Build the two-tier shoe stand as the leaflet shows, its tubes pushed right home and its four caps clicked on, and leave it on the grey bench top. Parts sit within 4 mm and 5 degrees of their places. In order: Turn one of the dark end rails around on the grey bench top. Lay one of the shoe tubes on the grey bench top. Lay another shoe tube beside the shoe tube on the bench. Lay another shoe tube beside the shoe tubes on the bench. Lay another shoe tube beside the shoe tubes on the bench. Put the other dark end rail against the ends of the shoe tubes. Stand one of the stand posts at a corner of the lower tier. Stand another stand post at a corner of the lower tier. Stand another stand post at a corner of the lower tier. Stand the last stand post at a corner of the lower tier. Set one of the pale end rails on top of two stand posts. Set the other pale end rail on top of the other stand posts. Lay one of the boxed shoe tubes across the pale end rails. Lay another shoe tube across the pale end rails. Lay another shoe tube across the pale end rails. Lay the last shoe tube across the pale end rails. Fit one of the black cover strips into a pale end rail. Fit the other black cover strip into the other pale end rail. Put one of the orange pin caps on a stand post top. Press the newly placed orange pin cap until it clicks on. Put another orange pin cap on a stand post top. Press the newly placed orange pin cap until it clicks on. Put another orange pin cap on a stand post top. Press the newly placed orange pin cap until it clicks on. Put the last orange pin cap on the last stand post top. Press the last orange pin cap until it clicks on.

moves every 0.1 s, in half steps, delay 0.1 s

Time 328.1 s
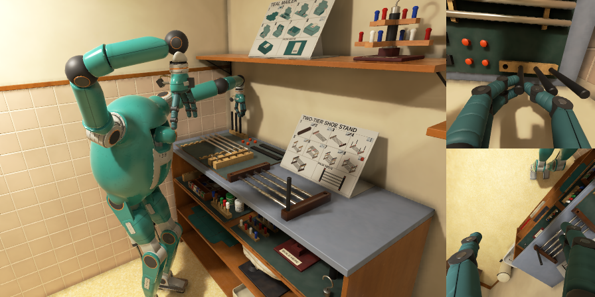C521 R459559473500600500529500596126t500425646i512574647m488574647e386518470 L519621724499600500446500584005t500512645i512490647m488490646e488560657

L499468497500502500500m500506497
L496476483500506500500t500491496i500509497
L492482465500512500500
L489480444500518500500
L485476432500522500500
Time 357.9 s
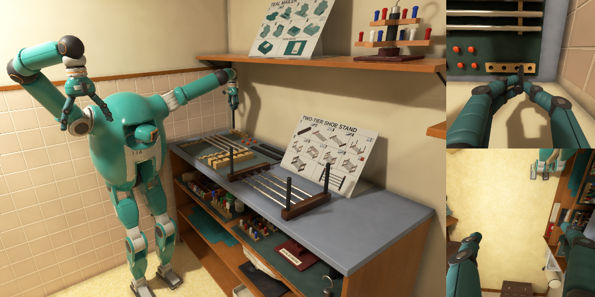C521 R377559478500600500574500568126t500425646i512574647m488574647e313518512 L509610734499600500452499588006t500512646i512489647m488489647e489550664

L520470395500514500500
L520474393498514500500
L520478393498516502500e497480401
L521482393498516502500
L521486391498516500500
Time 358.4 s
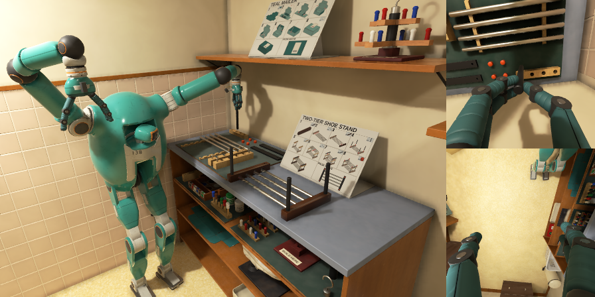C521 R376559478500600500574500568126t500425646i512574647m488574647e313518512 L514603705499600500465499594006t500512646i512489647m488489647e492544636

L521494391498516500500
L521498391500514500500
L522498393500514500500
L521498391498516500500
L521500391498516500500
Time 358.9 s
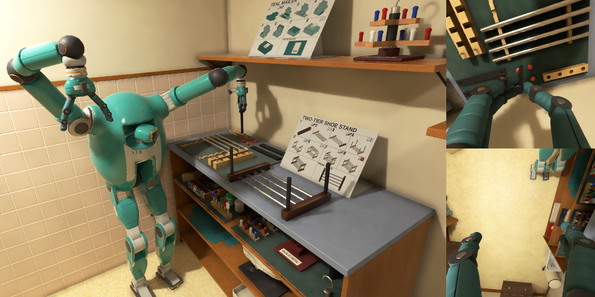C521 R376559478500600500574500568126t500425646i512574647m488574647e313518512 L520602676500600500479499598005t500512646i512489647m488489647e487543611

L522500393498516500500
L522498393498516500500
L521498391500516500500
L521500391500516500500e459504442
L521502391498514500500m500506497
